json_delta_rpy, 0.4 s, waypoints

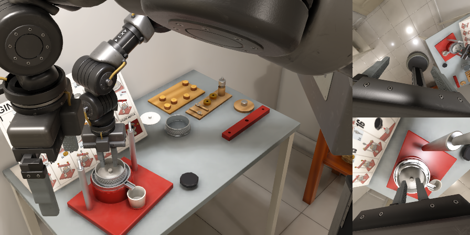R 592 -144 126, 0 0 -100, -100 -5 0, 24. L 547 284 518, 0 0 -100, 0 -100 0, 110. Base. Camera 375 672 909, 2 -79 -61, -100 -1 -2

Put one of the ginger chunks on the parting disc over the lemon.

{"right": {"position": {"x": 15.4, "y": -76.4, "z": 41.4}, "rotation": {"roll": -0.2, "pitch": 0.2, "yaw": -7.2}, "grip": 0.33}, "left": {"position": {"x": -0.4, "y": -0.2, "z": -0.2}}}
